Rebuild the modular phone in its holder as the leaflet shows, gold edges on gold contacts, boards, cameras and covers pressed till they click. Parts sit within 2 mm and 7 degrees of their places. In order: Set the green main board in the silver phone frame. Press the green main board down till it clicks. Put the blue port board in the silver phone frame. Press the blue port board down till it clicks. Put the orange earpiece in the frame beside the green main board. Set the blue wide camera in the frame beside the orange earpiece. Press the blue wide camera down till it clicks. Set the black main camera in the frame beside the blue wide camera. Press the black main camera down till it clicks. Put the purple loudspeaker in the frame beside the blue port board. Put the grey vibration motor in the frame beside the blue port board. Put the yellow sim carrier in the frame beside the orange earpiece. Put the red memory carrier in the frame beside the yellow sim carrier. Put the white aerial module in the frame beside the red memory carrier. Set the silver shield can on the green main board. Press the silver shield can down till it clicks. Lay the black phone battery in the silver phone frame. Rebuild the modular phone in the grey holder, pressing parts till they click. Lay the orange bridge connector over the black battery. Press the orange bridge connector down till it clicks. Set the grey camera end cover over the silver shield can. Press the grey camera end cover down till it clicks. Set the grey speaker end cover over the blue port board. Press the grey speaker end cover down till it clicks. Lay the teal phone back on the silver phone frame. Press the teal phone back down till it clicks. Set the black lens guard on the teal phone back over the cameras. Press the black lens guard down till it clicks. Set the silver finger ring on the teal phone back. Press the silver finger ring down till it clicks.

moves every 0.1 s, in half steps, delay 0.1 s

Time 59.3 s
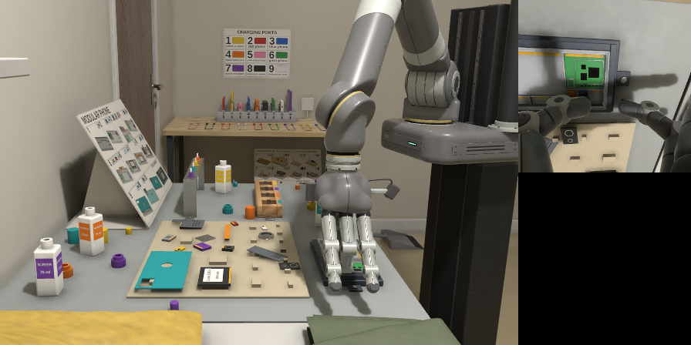C514 R538595465500600492503492400034t500470658i530620661m500528661r470623659e573460535

R502520501i500503497
R500524500i500503497
R501532498t500499502i500503497
R502534496i500503497
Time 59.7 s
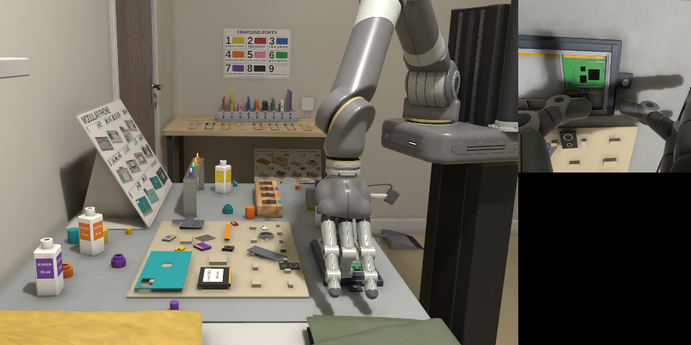C514 R538598465500600493503493400033t500471655i530617663m500528661r470623659e573461534

Rt500498505
R502516496496500498500t500497506i500505496
R502492496t500497507
R501482498t500497507
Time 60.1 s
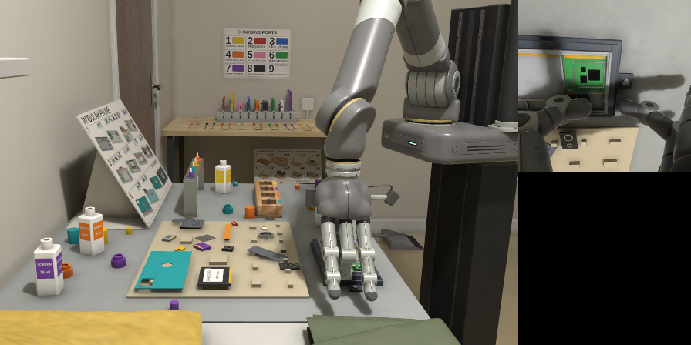C514 R538598465500600493503493400033t500471655i530617664m500528661r470623659e573462533

R502486501t500497505i500505496
Rt500499501i500504496
Rt500501498
Ri500504496
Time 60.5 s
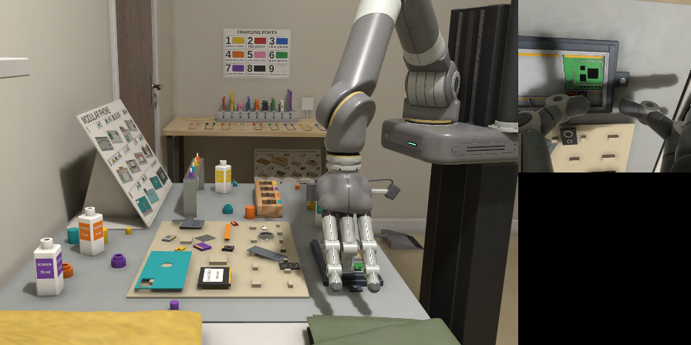C514 R538595465500600492503492400036t500468661i530621660m500528661r470623659e573460535

hold
R500500500t500501499
R500504500
R500508500
R500510500
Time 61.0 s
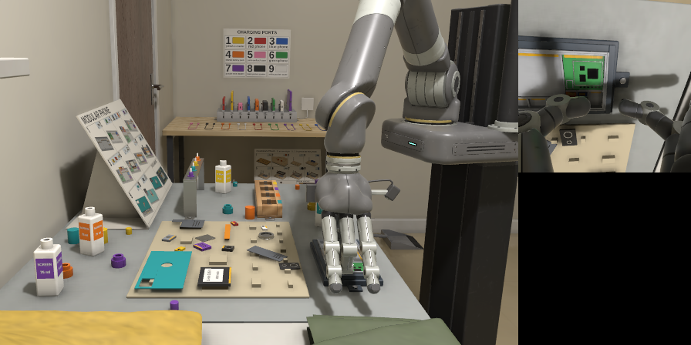C514 R538596465501600491503491400035t500470658i530621660m500528661r470623659e573460535

R500506500i500505496
R500504500
Ri500503497
hold
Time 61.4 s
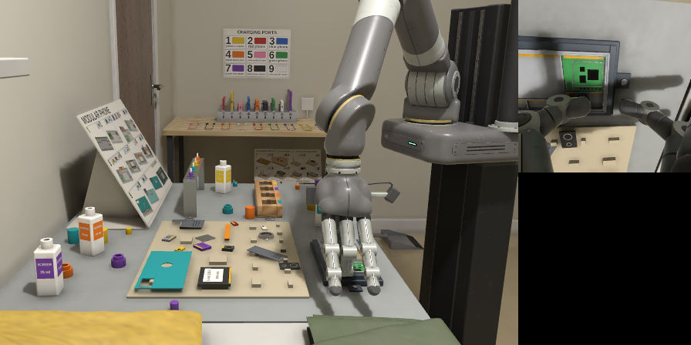C514 R538597465501600492503492400034t500470657i530625657m500528661r470623659e573461534

Rt500499501
R497496503500506500500t500504501m500494500r500502498
R489486506500518500500
R478480515499540502500t500505500
R465484524500566500500m500497500
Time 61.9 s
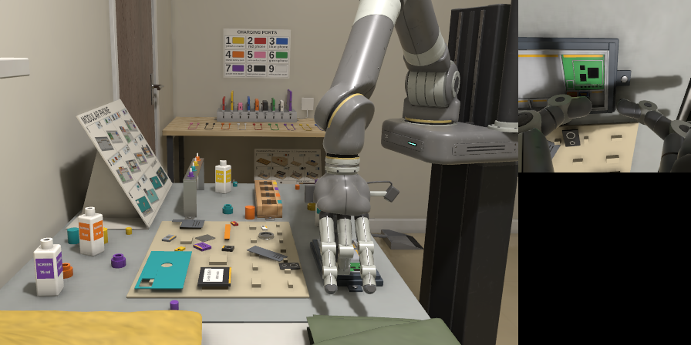C514 R537596466500600492496492400028t500473658i530625657m500524661r470622659e574460535

R454490530500584500500t500503500
R447492531500592500500t500500499i500499501m500496498r500502498
R448492534500594500500t500503498i500494505m500491496r500499500e522504484
R448494534503594499500t500500499i500499501m500498499r500503498
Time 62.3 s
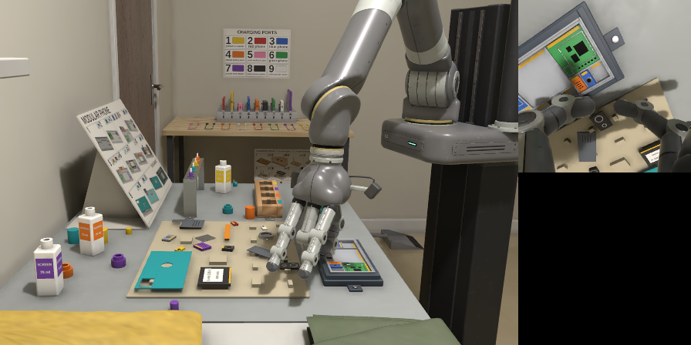C514 R528593472495600493441492420022t500476658i530625657m500521660r470622659e577458534

R448496534503594499500t500501500i500501499m500502501r500505496
R448498534500596500500m500505502r500503497
R448500534500596500500r500503497
R446498533500594500500
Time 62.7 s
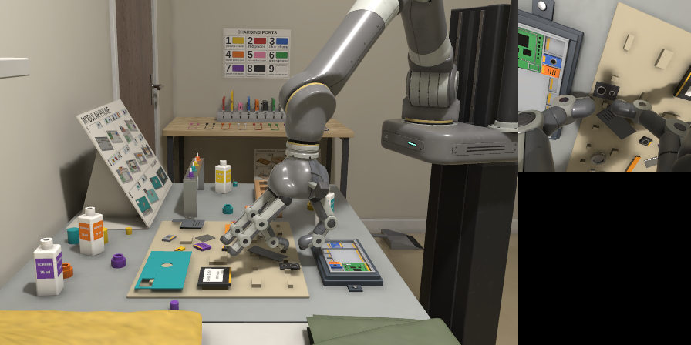C514 R516592480493600498402493480020t500476658i530624657m500519659r470623658e580461530

R446500533500594500500
R445500535500596500500
R445500535500596500500
R445502535500594500500
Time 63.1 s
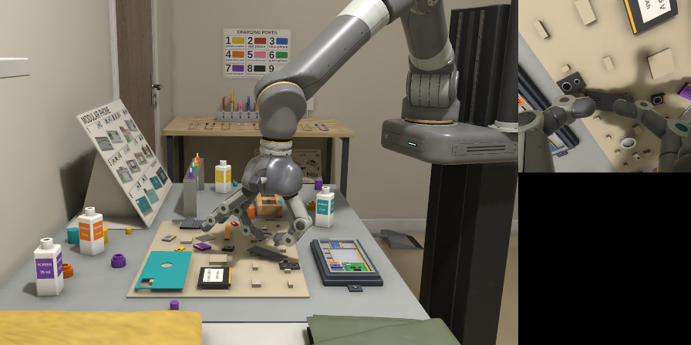C514 R505592488495600503414494551021t500477658i530625657m500521660r470624657e579467526

R448502534500592500500
R448502534500590500500
R451502531500582500500e481540488
R460504526498570499500
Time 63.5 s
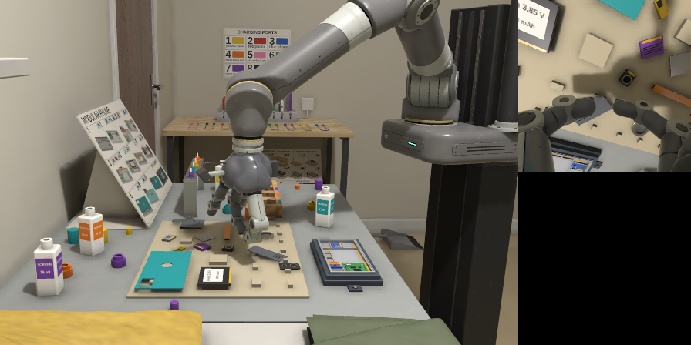C514 R493592495498600506469494595021t500477658i530625657m500521660r470624657e575475522

R470504518499554502500
R478504515499538502500
R488504508500522500500
R495502507
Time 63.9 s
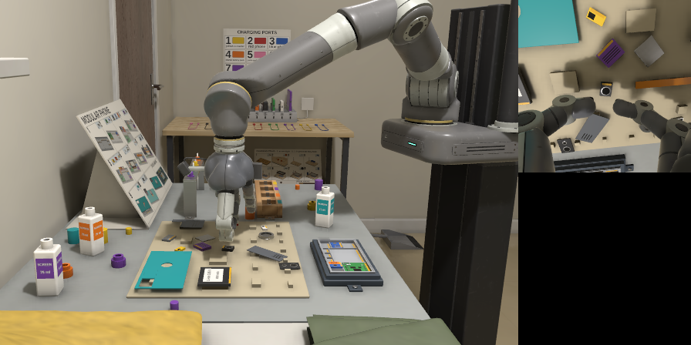C514 R486593500501600505512495599021t500477658i530625657m500521660r470624657e571481521

R499500502
hold
hold
R500514500
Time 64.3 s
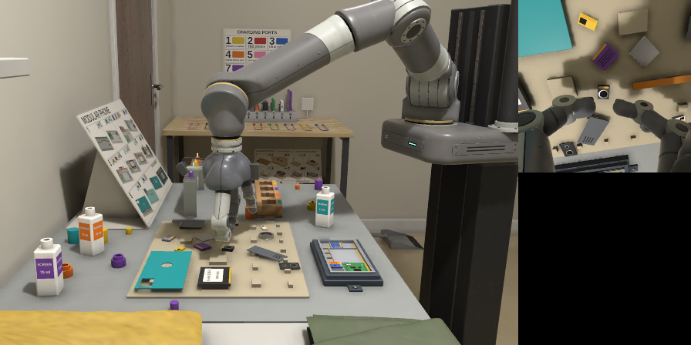C514 R486593500501600505516495599021t500477658i530625657m500521660r470624657e571482521

R502528501
R502530501
R500524500
R500516500
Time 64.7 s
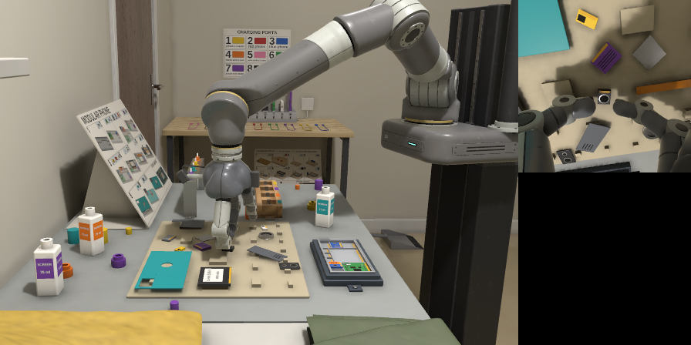C514 R486598500501600505516494599021t500477658i530625657m500521660r470624657e570485520

R500510500
R500506500
hold
hold
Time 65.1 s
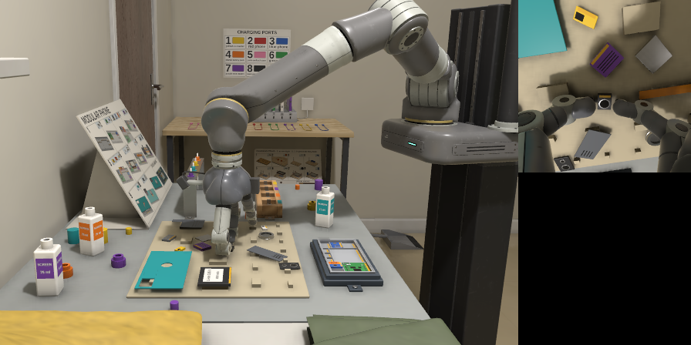C514 R486600500501600505516494599021t500477658i530625657m500521660r470624657e569486520

Rt500505500m500496500
Rt500506500m500495500
R500502500
Rt500504500m500495500
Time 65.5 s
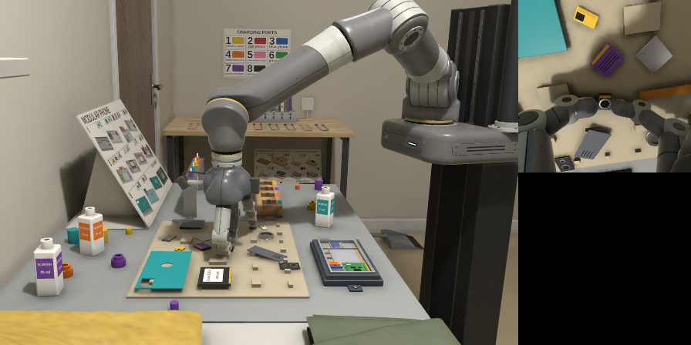C514 R486600500501600505516495599014t500480657i530625657m500517660r470624657e569486520

Rt500503500m500495500
Rt500499500i500499501m500499499
Ri500497503r500497502
Ri500495504r500496504
Rt500501500i500495504m500498500r500496504
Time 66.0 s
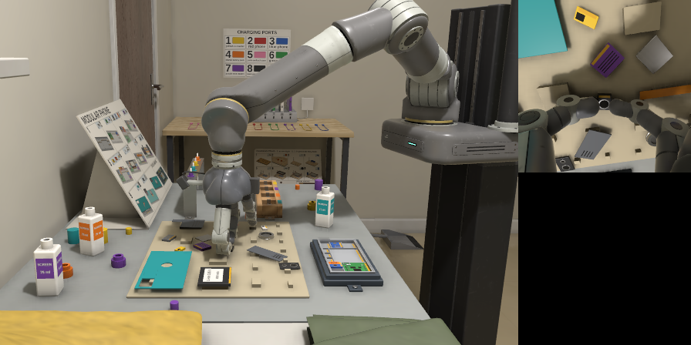C514 R486600500501600505516495599011t500481658i530623658m500516660r470623658e569486520

R502498501i500496503r500496503
R502494501r500499501
R500486500
R500480500t500501499i500499501m500498499r500499501
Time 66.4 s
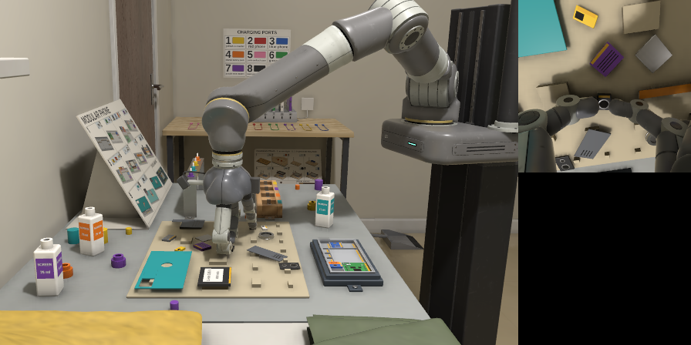C514 R486600500501600505516495599011t500481658i530619662m500515660r470619662e570485520

R500474500r500500499
R499472502
R499482502r500499500
hold
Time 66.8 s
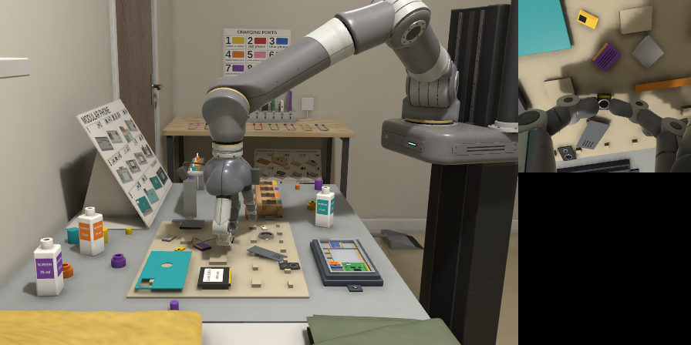C514 R486594500501600505516495599011t500481658i530618662m500515660r470619661e571482521

hold
R509498495500484500500
R520496489500464500500
R533496479500442500500
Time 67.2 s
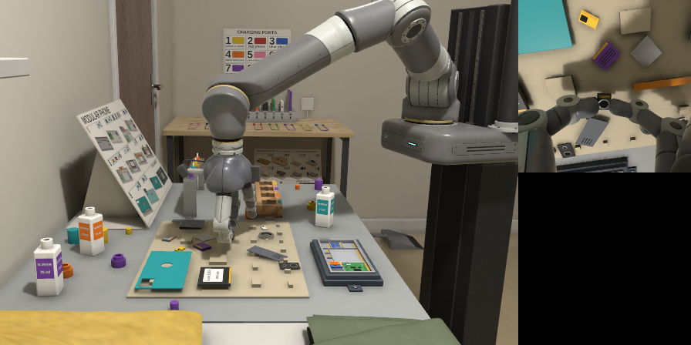C514 R487594500501600505507495600011t500481658i530618662m500515660r470618662e572480521

R542498473500422500500
R550498470500410500500
R553498469500406500500
R555500469500406500500
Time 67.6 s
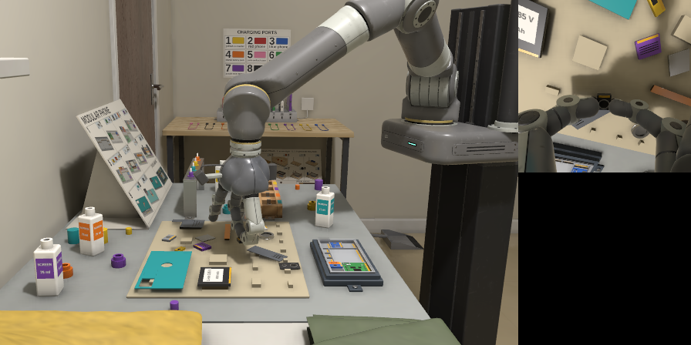C514 R495593495498600505457495590011t500481658i530618662m500515660r470618662e575474523

R553500469501406498500
R553500469501406498500
R553500469500404500500
R553500469500404500500e508474517
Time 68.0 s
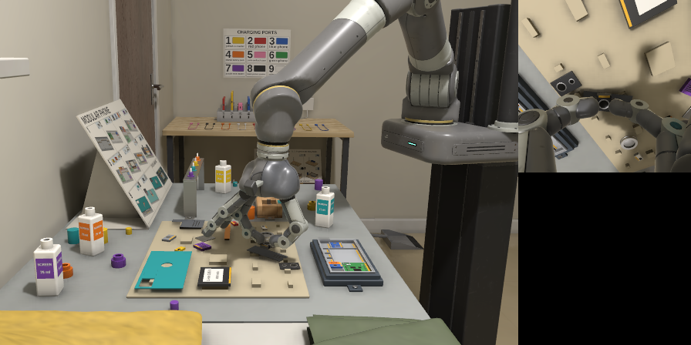C514 R508594486495600502405495529011t500481658i530618662m500515660r470618662e579464528

R553498469501406498500e504478515
R553500469501406498500e499480517
R552500470500406500500
R552500470500406500500
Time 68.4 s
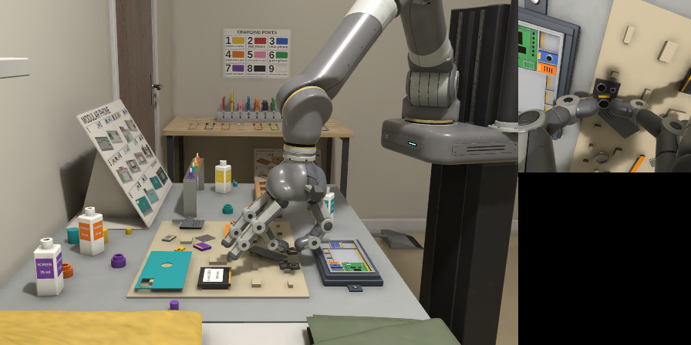C514 R518594480495600499406495466011t500481658i530618662m500515660r470618662e579461530

R551498468501406498500
R550500470501408498500
R548500471498412499500
R542500475498424499500
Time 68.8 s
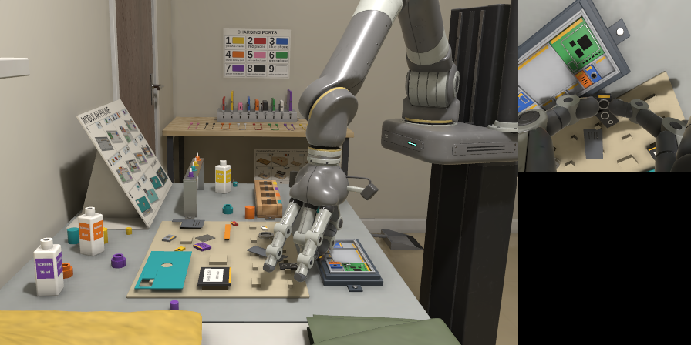C514 R530594473497600496452495412011t500481658i530618662m500515660r470618662e577459534

R533500479500438500500
R522506485500460500500
R512512492500478500500
R505508498501490498500
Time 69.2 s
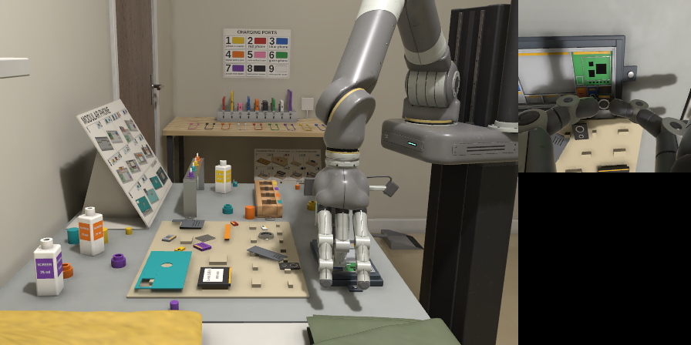C514 R537595468499600495500495400011t500481658i530618662m500515660r470618662e575459535

hold
hold
hold
R500506500
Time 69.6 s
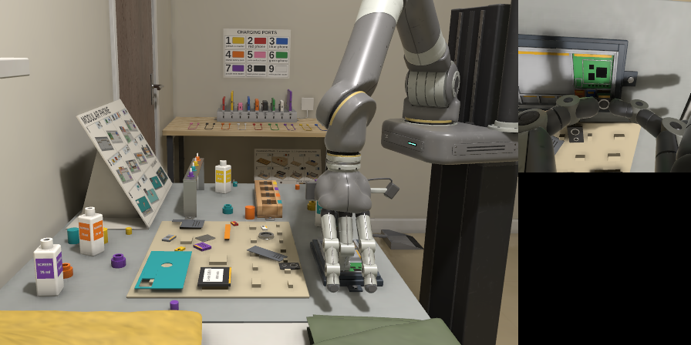C514 R538595468499600495503495400011t500481658i530618662m500515660r470618662e574459535

R499508502
R499506502
R500504500
hold
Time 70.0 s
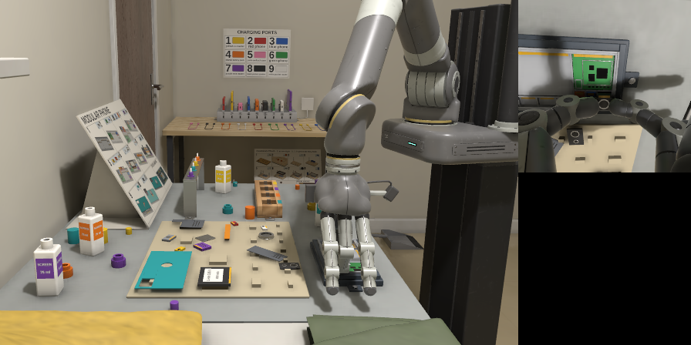C514 R538596468499600495503495400011t500481658i530618662m500515660r470618662e574460534

hold
hold
Rt500501500
Rt500501500m500499500
Rt500499500m500501500
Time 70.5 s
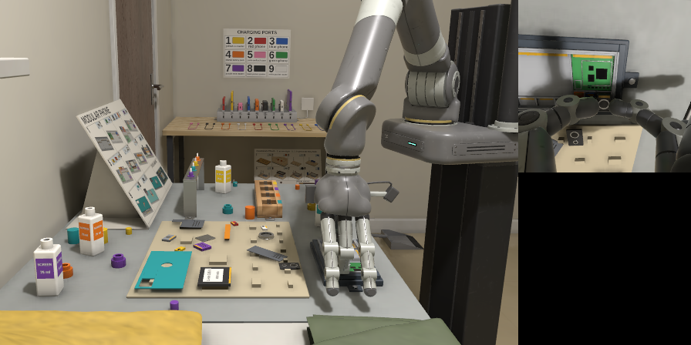C514 R538597468499600495503495400011t500481658i530618662m500515660r470618662e574460534

Rt500498500m500503500
Rt500497500
Rt500498500i500503498m500503500r500503498
Ri500505496r500505497
